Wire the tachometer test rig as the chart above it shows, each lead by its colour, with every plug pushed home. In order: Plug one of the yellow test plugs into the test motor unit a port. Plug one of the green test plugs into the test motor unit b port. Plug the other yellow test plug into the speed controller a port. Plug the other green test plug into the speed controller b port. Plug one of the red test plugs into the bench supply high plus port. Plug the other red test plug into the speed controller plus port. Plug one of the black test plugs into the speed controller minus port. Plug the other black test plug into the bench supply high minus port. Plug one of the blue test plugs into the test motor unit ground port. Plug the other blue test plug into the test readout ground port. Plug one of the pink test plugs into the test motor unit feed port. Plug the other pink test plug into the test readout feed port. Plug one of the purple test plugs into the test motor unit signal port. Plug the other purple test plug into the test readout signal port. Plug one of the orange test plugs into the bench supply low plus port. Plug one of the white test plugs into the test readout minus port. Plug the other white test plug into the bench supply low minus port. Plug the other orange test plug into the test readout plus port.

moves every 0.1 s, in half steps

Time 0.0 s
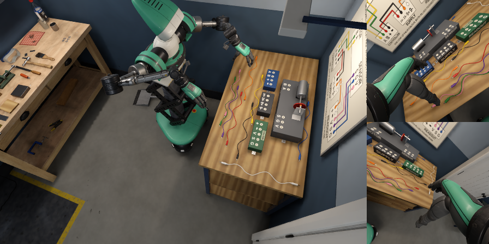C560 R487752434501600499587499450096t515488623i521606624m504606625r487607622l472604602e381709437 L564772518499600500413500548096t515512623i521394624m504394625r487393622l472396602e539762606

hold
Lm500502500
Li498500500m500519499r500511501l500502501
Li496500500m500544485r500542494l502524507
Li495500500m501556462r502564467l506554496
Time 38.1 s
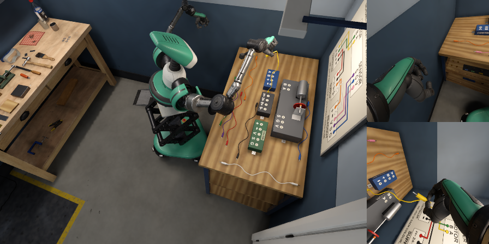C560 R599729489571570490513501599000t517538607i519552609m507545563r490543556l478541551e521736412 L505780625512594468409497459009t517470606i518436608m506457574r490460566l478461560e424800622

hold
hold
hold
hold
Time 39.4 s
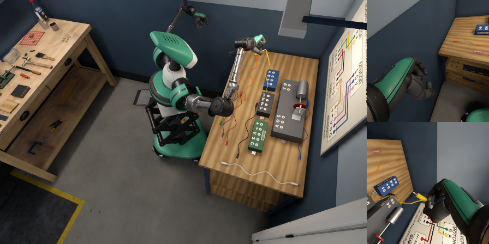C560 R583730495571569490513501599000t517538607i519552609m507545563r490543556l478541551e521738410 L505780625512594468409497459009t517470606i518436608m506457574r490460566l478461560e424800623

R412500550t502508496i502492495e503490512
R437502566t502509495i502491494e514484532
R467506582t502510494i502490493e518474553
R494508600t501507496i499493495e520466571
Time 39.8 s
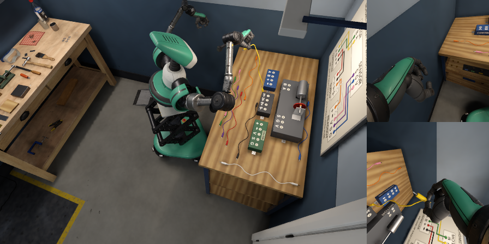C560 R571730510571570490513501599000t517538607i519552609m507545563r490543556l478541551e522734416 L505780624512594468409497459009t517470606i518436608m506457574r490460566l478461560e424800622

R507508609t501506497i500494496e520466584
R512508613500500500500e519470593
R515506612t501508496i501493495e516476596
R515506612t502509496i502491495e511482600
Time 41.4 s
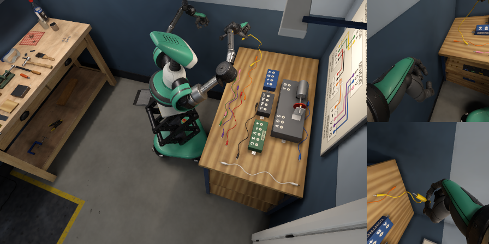C560 R581765566572569489514501599000t517538607i520552609m507545563r490543556l478541551e531734464 L505780625512594468409497459009t517470606i518436608m506457574r490460566l478461560e424800623

R525580452499508494500t502511494i500490493e519518457
R543558437500512490500t502512493i502489492e514512453
R557542422499516487500e511510451
R564530416498518486500e508508451
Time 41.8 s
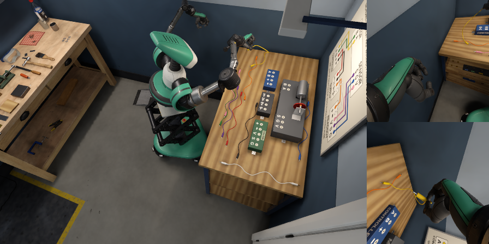C560 R591776552576563483523499597000t517538607i519552609m507545563r490543556l478541551e535737455 L505780625512594468409497459009t517470606i518436608m506457574r490460566l478461560e424800623

R565528414496520485500t502511494i502489493e506508455
R567526415496520485500t502510495i502490494e506512458
R567528415497520483500t501507497i501494496e507516460
R567530415495520484500t501506497e507520463
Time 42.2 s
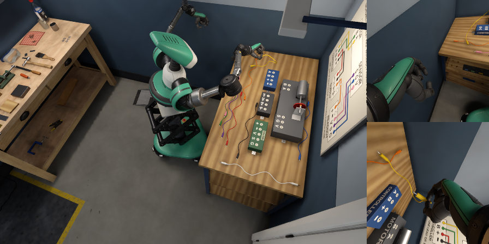C560 R603781536579555472534498594000t517537607i519552609m507545563r490543556l478541551e536739445 L505780625512594468409497459009t517470606i518436608m506457574r490460566l478461560e424800623

R567528415495520484500e506516472
R567526415495520484500
R567526415495520484500
R568528413493520485500
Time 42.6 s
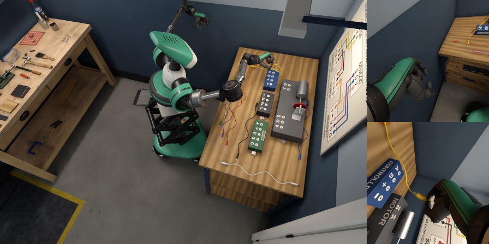C560 R620787515579543457549497587000t517537607i519552609m507545563r490543556l478541551e538744439 L505780625512594468409497459009t517470606i518436608m506457574r490460566l478461560e424800622

R568528413493520485500
R568528413492520484500
R566528417491520486500t501507497
R564526426494518488500t501506497
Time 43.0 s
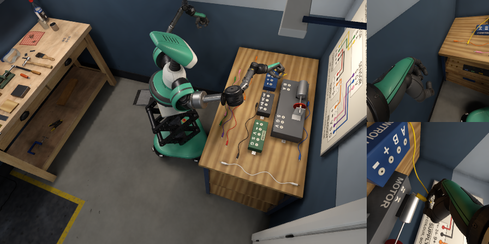C560 R632792499577534446559496581000t517537607i519552609m507545563r490543556l478541551e540750435 L505780625512594468409497459009t517470606i518436608m506457574r490460566l478461560e424800622

R562524436494514491500e512544497
R559520454496508492500e512548497
R554518467498504496500t502507496i502493495
R543510479t502509496i502492495
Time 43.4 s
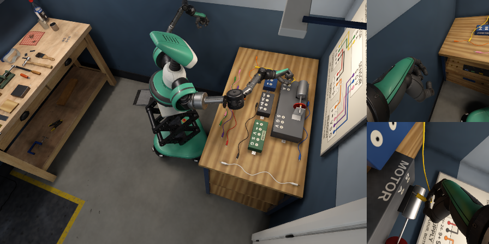C560 R646796487574529439565495576000t517537607i520552609m507545563r490543556l478541551e542759435 L505780625512594468409497459009t517470606i518436608m506457574r490460566l478461560e424800622

R528512488t502510495i502491494
R516504495t501509496i500492495
Rt501506496i499494496
R500500500
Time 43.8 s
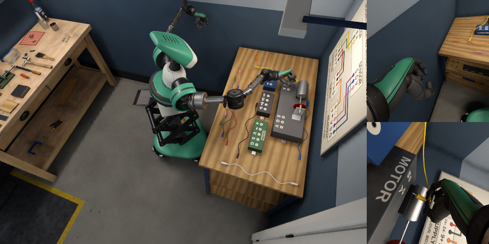C560 R649798486574528439565495576000t517537607i520552608m507545563r490543556l478541551e543760437 L505780625512594468409497459009t517470606i518436608m506457574r490460566l478461560e424800622

hold
hold
hold
hold
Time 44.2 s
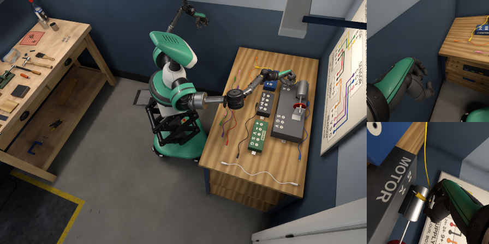C560 R649798486574528439564495576000t518537607i519552608m507545563r490543556l478541551e543760437 L505780625512594468409497459009t517470606i518436608m506457574r490460566l478461560e424800622

hold
hold
hold
hold
R500490500502500501500
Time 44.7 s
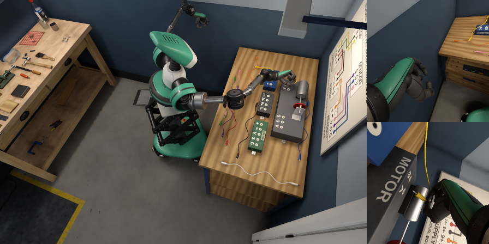C560 R649798486574528439564495576000t518537607i519552608m507545563r490543556l478541551e543760437 L505780625512594468409497459009t517470606i518436608m506457574r490460566l478461560e424800622

R500480500504500505500
R500476500505500506500
R500478500504500505500
R500486500503500502500
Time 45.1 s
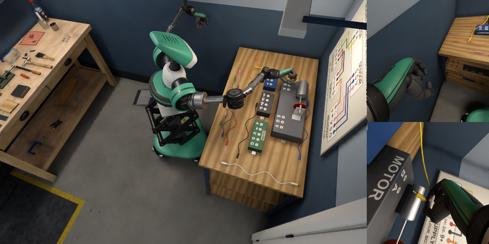C560 R649794486573533440565495576000t518537607i519552608m507545563r490543556l478541551e542759436 L505780625512594468409497459009t517470606i518436608m506457574r490460566l478461560e424800622

hold
hold
hold
hold
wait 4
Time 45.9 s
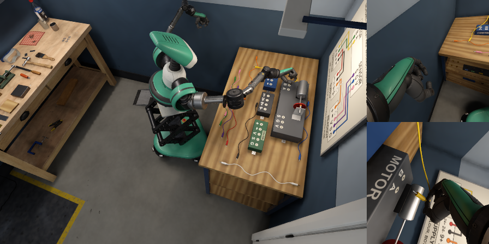C560 R649793486573533440565495576000t518537607i519552608m507545563r490543556l478541551e542758436 L505780625512594468409497459009t517470606i518436608m506457574r490460566l478461560e424800622

R501506496495500496500
R503514492490500490500
R507524490485500484500
R507526490481500481500
